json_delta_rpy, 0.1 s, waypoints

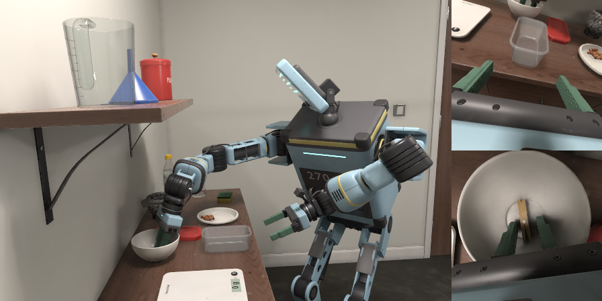R 747 -272 27, 35 -11 -93, -33 -94 -2, 34. L 466 -41 60, 66 -65 -38, -70 -71 0, 110. Camera 1327 566 506, -72 -67 -17, -67 74 -4

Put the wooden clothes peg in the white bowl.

{"right": {"position": {"x": -0.3, "y": 0.3, "z": 1.1}, "rotation": {"roll": 0.0, "pitch": 0.3, "yaw": 0.3}}, "left": {"position": {"x": -0.1, "y": 0.2, "z": 0.1}}}
